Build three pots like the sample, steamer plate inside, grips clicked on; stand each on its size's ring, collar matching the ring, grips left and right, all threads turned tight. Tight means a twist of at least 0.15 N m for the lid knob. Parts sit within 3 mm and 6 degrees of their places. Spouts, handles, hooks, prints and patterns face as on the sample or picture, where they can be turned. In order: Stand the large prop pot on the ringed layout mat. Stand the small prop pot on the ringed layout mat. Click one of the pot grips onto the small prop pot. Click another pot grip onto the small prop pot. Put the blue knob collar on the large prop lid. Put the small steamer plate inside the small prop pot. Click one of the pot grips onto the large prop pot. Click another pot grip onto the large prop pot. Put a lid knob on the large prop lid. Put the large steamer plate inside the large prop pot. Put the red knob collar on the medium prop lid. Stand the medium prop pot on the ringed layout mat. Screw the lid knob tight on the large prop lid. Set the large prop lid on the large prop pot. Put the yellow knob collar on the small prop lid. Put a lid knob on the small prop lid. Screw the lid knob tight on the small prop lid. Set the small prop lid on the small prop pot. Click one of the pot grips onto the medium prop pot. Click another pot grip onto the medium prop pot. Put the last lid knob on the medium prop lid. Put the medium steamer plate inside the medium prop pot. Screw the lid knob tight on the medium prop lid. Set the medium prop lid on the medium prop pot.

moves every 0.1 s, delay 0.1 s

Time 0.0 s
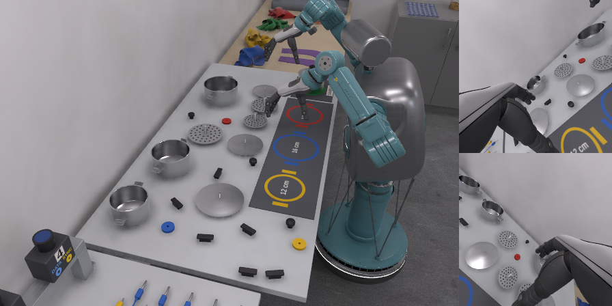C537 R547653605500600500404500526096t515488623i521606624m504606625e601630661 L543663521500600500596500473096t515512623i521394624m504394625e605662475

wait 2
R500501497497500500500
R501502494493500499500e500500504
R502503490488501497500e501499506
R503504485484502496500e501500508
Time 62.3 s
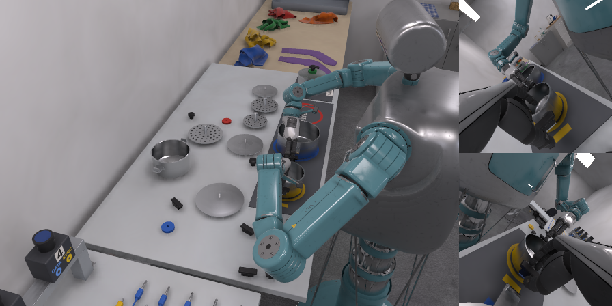C537 R552715535496598483479482404022t515528624i521566625m505565625e621662593 L539711491505599516469517407054t515500626i517403626m506458591e524675391

Lm500499490
Lm500500495
Lm500500498
Lm500500499
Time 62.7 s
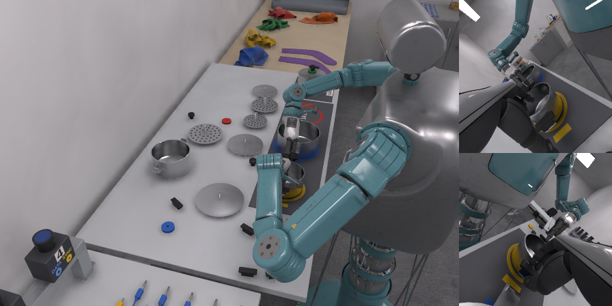C537 R552715535496598483479482404022t515528624i521566625m505565625e621662593 L539711491505599516469517407071t515512623i515396624m506457575e524675391

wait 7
R500495500 L498498499500499500500t500491501i500505501
R500488501500501500500 L494495498500498500500t500485501i500510501
R497483507501505500500 L486495496499497500500t500485499i500512501
R493481514501509500500 L477496494499495500500t500488492i500508498
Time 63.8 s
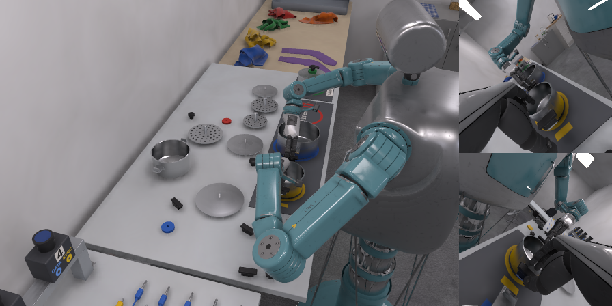C537 R552711535496598483478483404022t515528624i521566625m505565625e621661593 L537709491505599516470517406055t515501624i515405626m506457574e524674390

R488484524501514500500 L468498492498493501500t501487485i500508491
R485489532502517499500 L461500490498492501500i500511484
R484493537502518499500 L458502489498491501500t500491499i500510496m500500499
R483496538502518499500e507490505 L457503489498490501500t498501499i500503492m500500499
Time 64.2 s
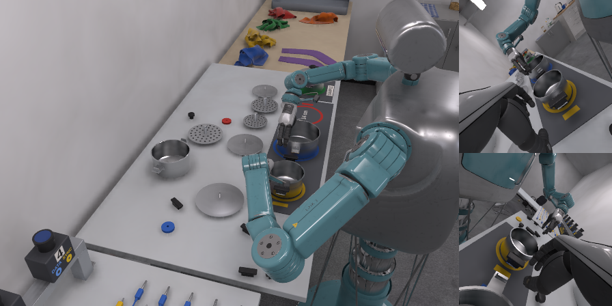C537 R547705547494599487458485410022t515528624i521566625m505565625e624657595 L523709487503599514480514403032t516485610i515420614m506457574e523670387

R483498538502519499500 L457504489498490500500t499501497m501500500
R483499538502519499500 L456505488498490500500t500502495m500500501
R484500538502518499500 L457506488497491500500
R484500538502518499500 L457506489497491501500
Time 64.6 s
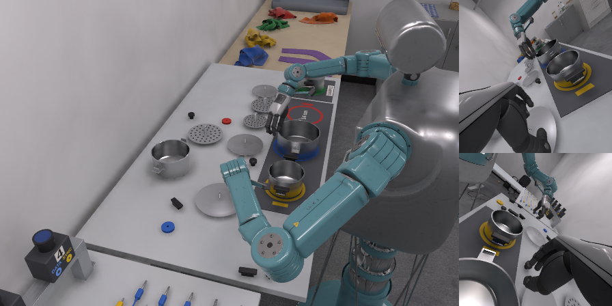C537 R540705563492599491435488425022t515528624i521566625m505565625e627654597 L505711482501599511494511401031t515485609i516421609m506457574e522667385

R484501538502519498500 L457506489498490501500
R484502538502519498500 L458507489498490500500
R485503538502518499500 L458508489498491500500
R486503539502518499500 L457508489497491500500
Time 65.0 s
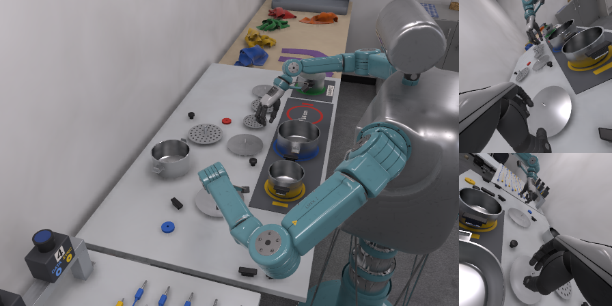C537 R533705579493600495417492445022t515528624i521566625m505565625e626652597 L487714477500600508508508401031t515485608i516421609m506457575e521666386

R486504539501519498500e492493500 L457508489497490501500
R487505539501519498500e490494499 L457508489498490501500
R488505539501518498500 L457509488498490500500
R489506539501518498500 L458510489498490500500
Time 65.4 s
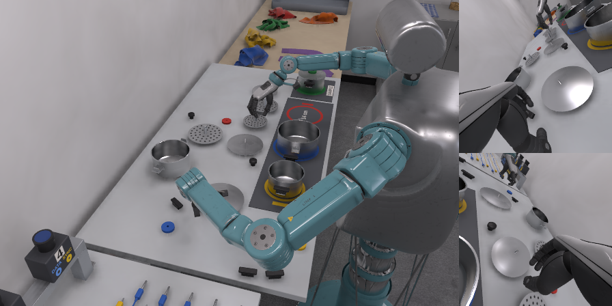C537 R527707596495600498405495469022t515528624i521566625m505565625e622651597 L468717472499600504522504402031t515485608i516421609m506457575e518667392

R490507540501519498500 L459512489498491500500
R492508540501519498500 L461512490498491500500
R494509538501517498500 L467512491498492500500
R497509534501516498500 L474511493498493500500
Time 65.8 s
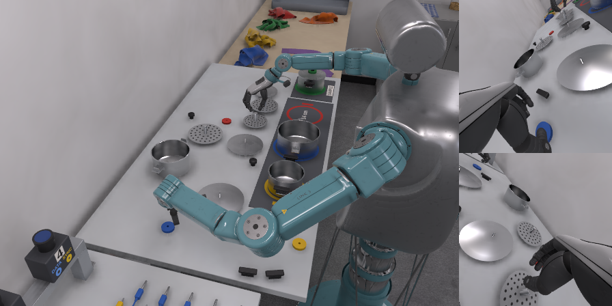C537 R524710613498600499400498495022t515528624i521566625m505565625e616651595 L452722468500600502534501406031t515485608i516421609m506457575e515667401

R500508525501512499500 L483510495
R501505516501507500500 L491507498499497501500
R501503508501503500500 L497504499
hold
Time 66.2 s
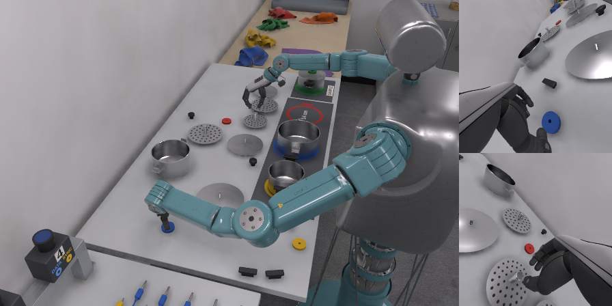C537 R524713622500600500401500510022t515528624i521566625m505565625e612652593 L445726466500600500540500408031t515485608i516421609m506457575e513667407

hold
R500500499500500500500
hold
R500500500
R500501500t500497500i500503500m500503500 L501501500
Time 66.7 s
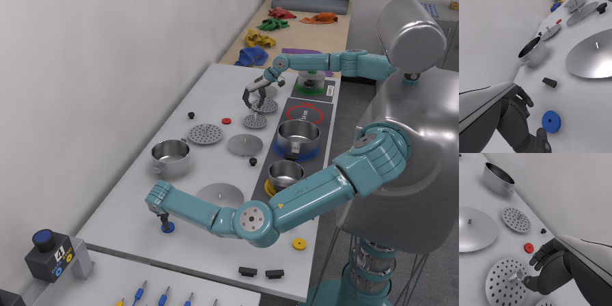C537 R524713622500600500401500511022t515528624i521566625m505565625e612652593 L445726466500600500540500408031t515485608i516421609m506457575e513667407

R502504497 L503505500
R504509494499501500500 L506509499
R504516494 L507515499500500499500
R503521495 L506520499
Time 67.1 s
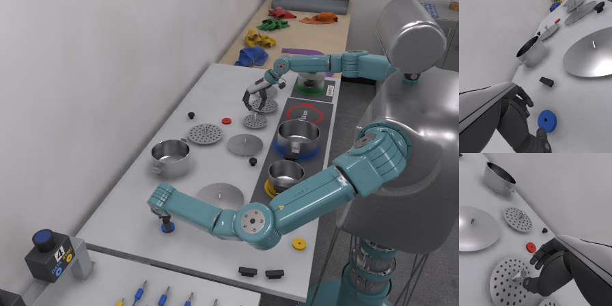C537 R525716621500600500401500511028t515526624i521568625m504568625e613653593 L447728466500600500540500408031t515485608i516421609m506457575e514668406

R501520497 L503520500
R501515499 L501515500
R500507500 L500507500
R500503500
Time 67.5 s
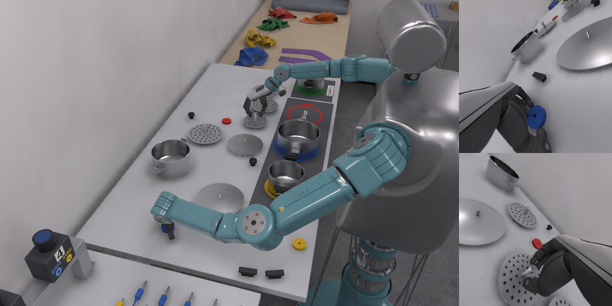C537 R525723620500600499401500511028t515525624i521569625m504568625e613656592 L448735466500600500540500408031t515485608i516421609m506457575e515671408

hold
hold
Rt500503500i500498500m500498500 Lt501498499i500502499
Rt500505500i500496500m500496500 Lt501495498i501505499
Ri500496500m500496500
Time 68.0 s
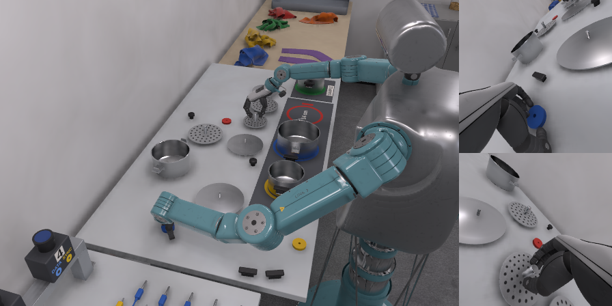C537 R525723620500600499401500511025t515527624i521567625m504567625e613657592 L448735466500600500540500408030t516484607i516422608m506457575e515671408

Rt500504500i500496500m500496500 Lt501495499i501505500
Rt500503500i500496500m500496500 Lt501496500i501505500
Rt500503500i500496500m500496500 Lt500501500i500501500
Rt500503500i500495500m500495500 Lt500499500i500501500m500500498
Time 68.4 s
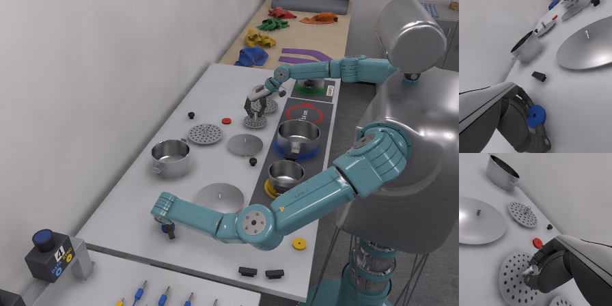C537 R525723620500600499401500511015t515532624i521562625m505562625e613657592 L448736466500600500540500408023t517480606i517427608m506457575e515671408

Rt500503500i500495500m500495500 Li500502499m500500497
Rt500504500i500495500m500495500 Lt500497499m500500497
Rt500499500i500501500m500495500 Lt500497499i500504499m500500497
Rm500495500 Lm500500497
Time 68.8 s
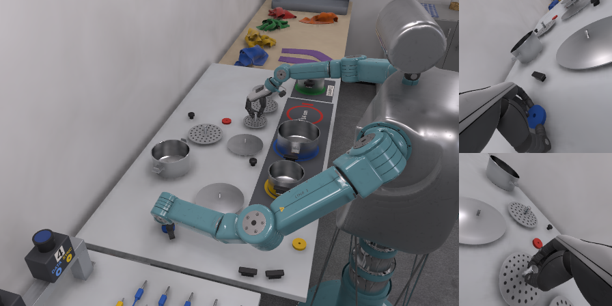C537 R525723620500600499401500511008t515534625i522559626m505556625e613657592 L448736465501600500540500408023t516480606i517427607m506456572e515671408

Rt500501500i499499499m500498500 Lm500500497
Rt501506499i499494499m500500499 Lm500500497
hold
hold
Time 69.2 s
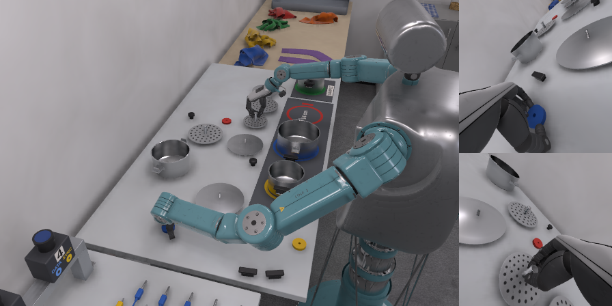C537 R525723620500600499401500511007t515534624i521558626m505553625e613657592 L448736465501600500540500408023t516479606i517428607m506456568e515671408

hold
Rt501507498i500494498
Rm500499500
Rt501508498i500493498
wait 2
R500494500t501509498 L500498500
R499486498500499499500t501510497i499492497m500499499 L500494500
R497475491500496500500t501511496i499491496m500498499e505485507 L501487500500499500500e498493490
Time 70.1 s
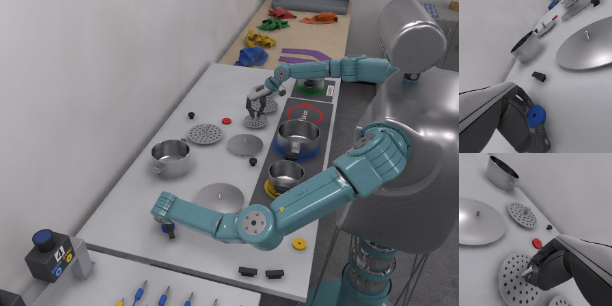C537 R525722620500600500401500511005t515535624i522558626m505553625e613656592 L448735466501600500540500408022t516479606i517428607m506456567e515671408

R495467481500493500500 L503482500500498500500
R496466468500490500500 L509477499500495500500
R496469456500488500500i499490497 L516475498500492500500
R498474449500488500500t502511497 L522473496500490500500
